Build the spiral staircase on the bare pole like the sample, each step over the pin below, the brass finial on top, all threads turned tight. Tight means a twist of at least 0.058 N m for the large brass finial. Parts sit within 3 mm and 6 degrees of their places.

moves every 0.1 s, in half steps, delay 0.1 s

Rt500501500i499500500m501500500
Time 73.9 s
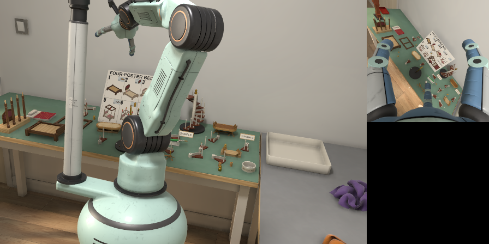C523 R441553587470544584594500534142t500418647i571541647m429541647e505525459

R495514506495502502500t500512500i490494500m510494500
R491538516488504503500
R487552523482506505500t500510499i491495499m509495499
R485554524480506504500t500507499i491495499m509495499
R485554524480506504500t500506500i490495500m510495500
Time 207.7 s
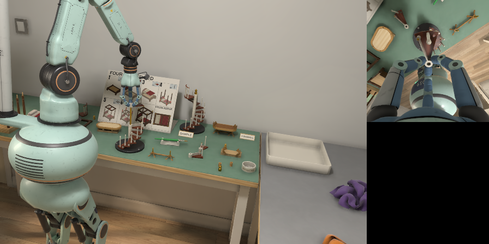C523 R448640633504600500516499401011t500488646i513508647m489507646e403509601

R500536500
R500544500
R500548500
R500548500
R500548500
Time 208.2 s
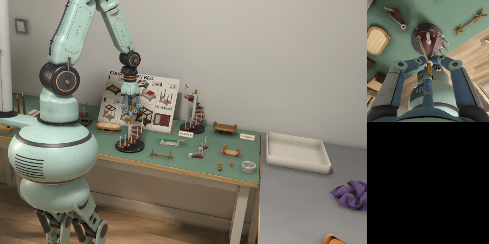C523 R448652633504600499516499401011t500488646i513508647m489507646e411514608

R500542500
R500526500
R500510500t501512494i481489488m515493492
hold
hold
R500506500t501510494i483490489m513494493
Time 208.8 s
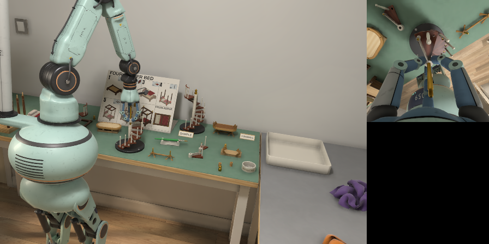C523 R448658633504600500516499401011t500488646i513508647m489507646e416517612

R500512500t501508496i485491491m510495495
R500514500t501507496i487493492m508496496
R500512500t501506497i488493493m507497497
Ri489494494m506498497
Rt501505498i490494495m506498498
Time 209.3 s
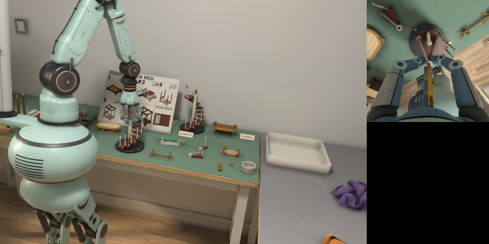C523 R448661633504600500516499401012t500487646i513508647m488507646e418518614

Rt501505498m505498498
Ri491494495
Rt500503498i493496496m504499498
Rt500501499i498499499m501500499
Rt500499500i501501500m499501500
Rt500497500i503501500m497502500
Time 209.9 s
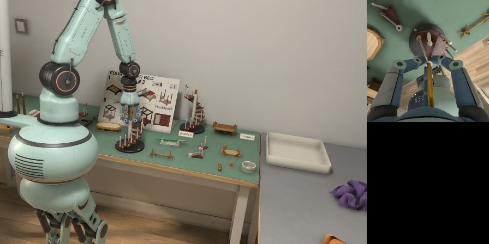C523 R448661633504600500516499401015t500486647i514509647m487508647e418518614

Rt500495500i504502500m496502500
hold
Rt500497500i501501500
hold
R500498500
R500486500
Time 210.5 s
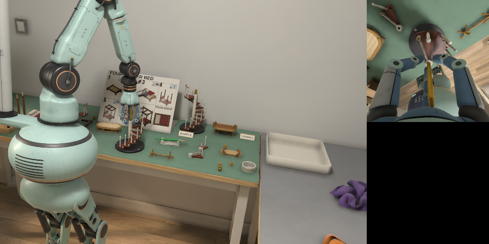C523 R448661633504600500516499401024t500481646i517511647m483510647e418518614

R500472500t500498500i501500500m498500500
R498458499
R498446499t500496500i503501500m497502500
R497438501
R499436502
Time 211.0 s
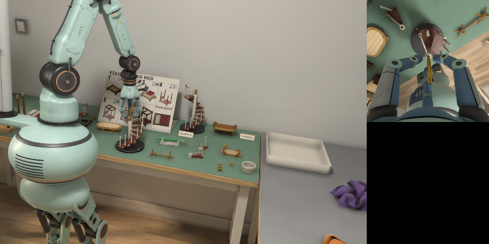C523 R448650632504600500516499401028t500477647i519511647m481511647e408512606

R500462500
R500488500
hold
hold
R517464497503502497500
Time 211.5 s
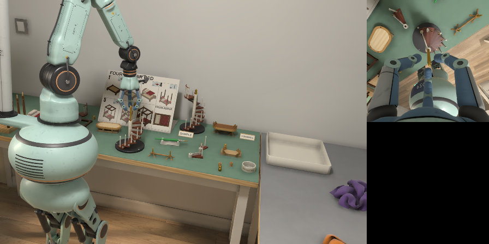C523 R448643633504600500516499401031t500476647i520512647m480512647e405510603

R536436492505506494500
R560456483508512488500
R582496480510514483500
R592520480510516483500
R592528480512516483500
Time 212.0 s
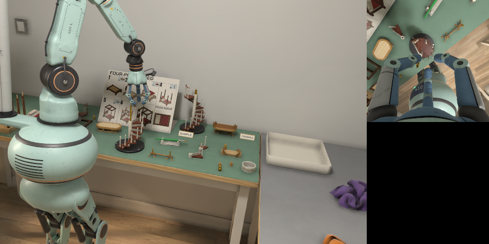C523 R463636629514599506507505400031t500476647i520512647m480512647e405509598

R590532479510516487500
R591532478506516492500
R592532480503516497500
R595534479504516502500
R593532478500516509500
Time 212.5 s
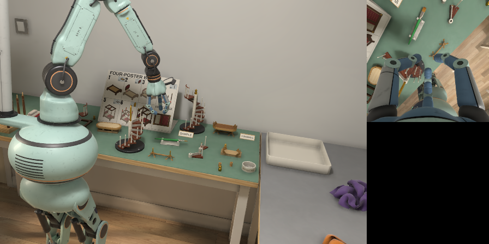C523 R488644623522597510492511401031t500476647i520512647m480512647e425517602

R592532480496516514500
R594534481494516517500
R592536480494516519500
R584548483492514518500
R569564487493512515500
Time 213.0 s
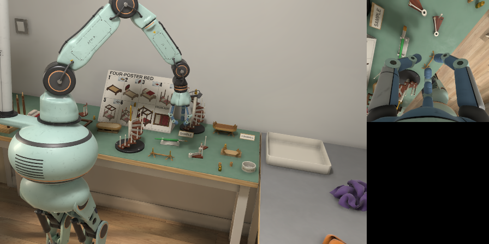C523 R513653617507600504476505403031t500476647i520512647m480512647e449534603

R548580491496508509500
R527582493496504505500
R512554497497502501500
R504520500
hold
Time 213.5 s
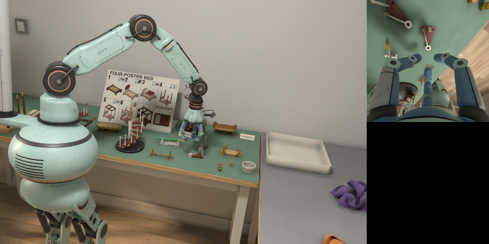C523 R522671615499600500471499404031t500476647i520512647m480512647e460549604

hold
R498524499501500498500
R499548497
R501558498499500497500
R501556498
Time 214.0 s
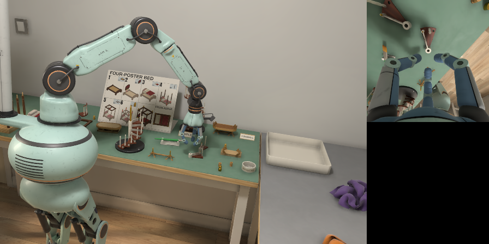C523 R522677615500600500471500404031t500476647i520512647m480512647e463553605

R498550499
R500542500
R500536500
R500526500
R500514500
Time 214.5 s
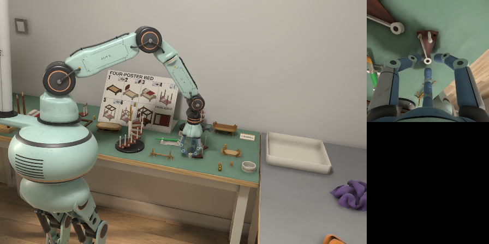C523 R522690615501600499471500404031t500476647i520512647m480512647e467561606

hold
hold
Rt500505500i495497500m504497500
hold
Rt500505500i495497500m504497500
Rt500505500i495497500m505497500
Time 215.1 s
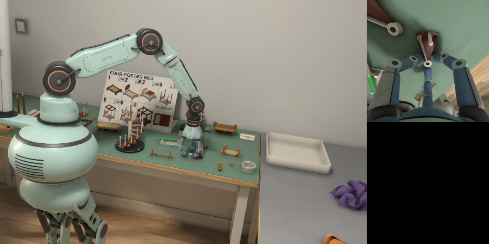C523 R522691615501600499471500404023t500480647i516509647m483510647e467561606

Rt500505500i495497500m505497500
Rt500505500i495497500m505497500
Rt500501500i498499499
Rt500505497i492496495m507496496
Rt500510495i486492492m513493492
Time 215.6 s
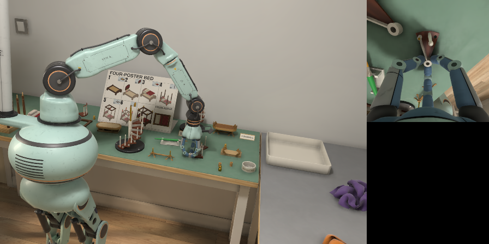C523 R522690615501600499471500404015t500484647i513507648m487507648e467561606

Rt500513493i483490489m517491489
R500498500m516491490
R500486500
R500470500m515491491
R498448499
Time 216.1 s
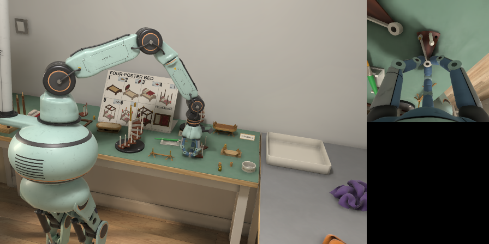C523 R523688615502600499471500404012t500485646i511507646m488507646e466559605

R498430499
R500420500
R500424500
R500454500
hold
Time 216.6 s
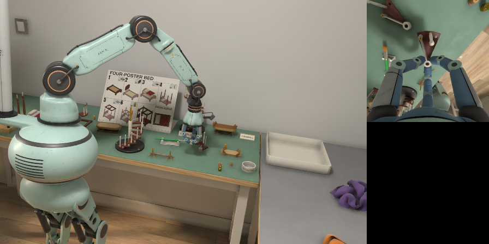C523 R522670615502600500471500404012t500485646i511507646m488507646e459547604

hold
Ri485490491
R493496501501498498500
R460476506504486491500
R424454512507472485500
